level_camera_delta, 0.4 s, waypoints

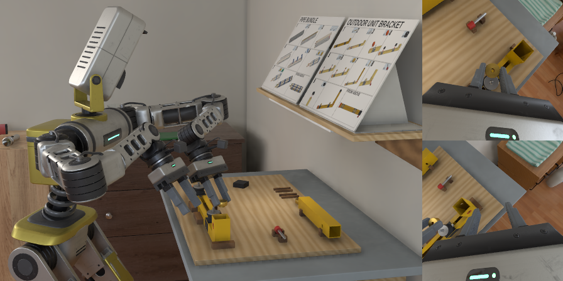R -56 485 1473, 55 80 -24, -41 0 -91, 56. L 24 525 1640, 41 81 -42, -72 0 -69, 31. Base. Camera 1431, 0 21 98, 100 1 0

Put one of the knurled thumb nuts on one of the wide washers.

R500500500 L481502513500500500490 B500500500
